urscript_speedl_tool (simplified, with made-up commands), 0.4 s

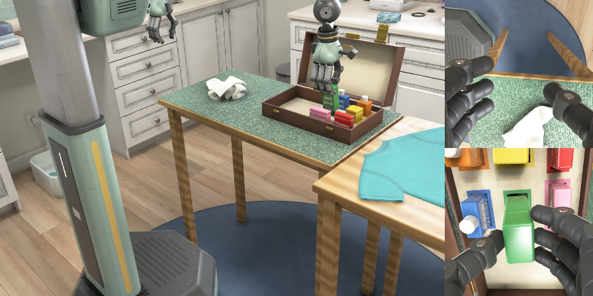R 288 537 1302, 8 100 1, -71 6 -70, 22, tips 0 -20 144, 23 20 147, 0 20 146, -23 20 147. L -260 470 1762, -1 100 -1, 72 1 70, 47, tips 0 33 145, 23 -31 147, 0 -32 147, -23 -31 147. Base. Camera 1462, -4 49 87, 100 8 0

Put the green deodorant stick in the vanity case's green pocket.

right: speedl(in_tool([-0.003, 0.001, 0.012, 0.02, -0.01, 0.01]), a=5)
right: rq_move(240)
right: set_thumb([0.000, 0.000, 0.000])
right: set_index([0.000, 0.000, 0.000])
right: set_middle([0.000, 0.000, 0.000])
right: set_ring([0.000, 0.000, 0.000])
left: speedl(in_tool([0.000, 0.000, 0.000, 0.00, 0.00, 0.00]), a=5)
left: rq_move(159)
left: set_thumb([0.000, 0.000, 0.000])
left: set_index([0.000, 0.000, 0.000])
left: set_middle([0.000, 0.000, 0.000])
left: set_ring([0.000, 0.000, 0.000])
set_base([0.000, 0.000, 0.000])
